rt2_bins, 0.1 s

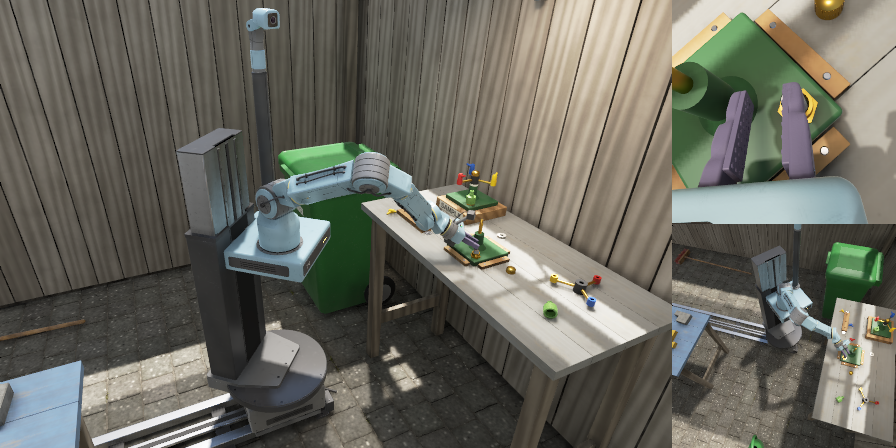R 723 107 62, 87 10 -49, 12 -99 2, 23. Base. Camera 656 -1247 832, -26 84 -48, 96 30 0

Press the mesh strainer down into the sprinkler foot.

0 128 128 128 128 128 128 173 128 128 128
